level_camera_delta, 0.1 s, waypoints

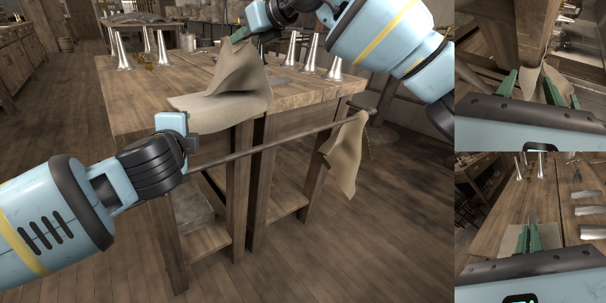R 24 60 594, -60 45 66, 73 -3 69, 4. L -96 231 437, 4 25 97, 2 -97 25, 54. Camera 1080, 0 55 83, 100 0 0

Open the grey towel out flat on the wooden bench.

R500500500499500500499 L500496500499499500500
